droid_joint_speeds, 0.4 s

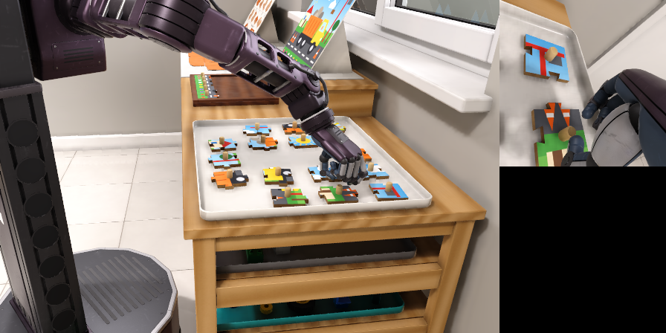R joints 61 102 -91 95 50 -54 94, 294 -624 776, 0 0 -100, 22 -97 0, 12, tips 14 22 91, 14 57 92, 6 36 62, -8 33 55, -18 32 50. Torso joints 557. Base. Camera -346 -1037 1161, 63 65 -43, 73 -69 2

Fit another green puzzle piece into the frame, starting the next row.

[-0.06, -0.08, -0.08, -0.08, -0.07, 0.10, 0.12, 0.95, 0.000, 0.010, 0.000, 0.002, -0.018, -0.001, 0.000, 0.002, 0.000, 0.000, 0.000, 0.000, 0.000, 0.000, 0.000, -0.004, 0.000, 0.000, 0.000]
